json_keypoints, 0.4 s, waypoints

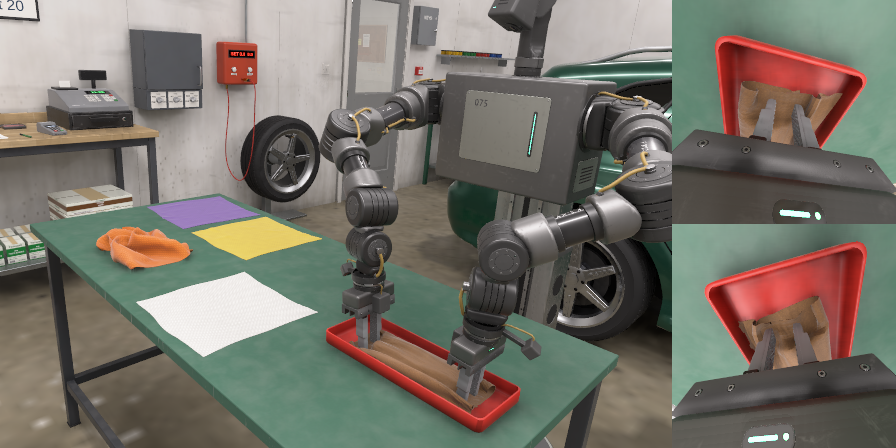R 545 -9 820, -2 9 -100, -100 1 2, 26. L 537 225 819, -2 -9 -100, 100 0 -2, 24. Base. Camera 1288 619 1389, -67 -67 -31, -72 69 5
{"right": {"points": [546.8, -19.3, 939.1, 567.9, -9.2, 819.2, 521.7, -8.7, 820.0]}, "left": {"points": [538.6, 235.3, 938.5, 558.6, 225.0, 818.6, 514.6, 225.1, 819.3]}, "base": [0.0, 0.0, 0.000]}

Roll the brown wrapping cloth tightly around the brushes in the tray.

{"right": {"points": [563.3, -18.9, 939.6, 582.2, -9.1, 818.3, 527.1, -8.5, 822.3]}, "left": {"points": [553.0, 235.5, 939.1, 570.4, 224.7, 817.9, 517.6, 224.8, 821.9]}}
